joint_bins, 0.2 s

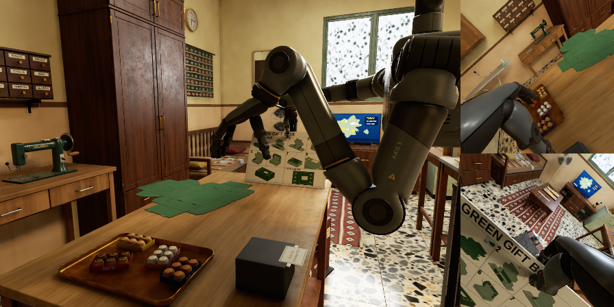R joints 48 79 -51 60 67 -80 79, 553 -682 246, -3 23 -97, 6 -97 -23, 2, tips 17 34 123, 24 53 125, 6 53 124, -13 52 122. L joints 9 7 -2 144 4 -115 9, 443 249 292, 0 0 -100, -100 0 0, 96, tips 17 13 122, 29 -106 123, 6 -107 125, -18 -107 121. Torso joints 713. Camera 181 895 400, 41 -90 -15, -91 -41 -1

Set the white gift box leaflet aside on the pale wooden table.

128 128 128 128 128 128 128 31 128 124 128 129 133 127 128 133 128 128 131 128 128 128 128 128 128 128 128 255 128 128 128 128 128 128 128 128 128 128 128 128 128
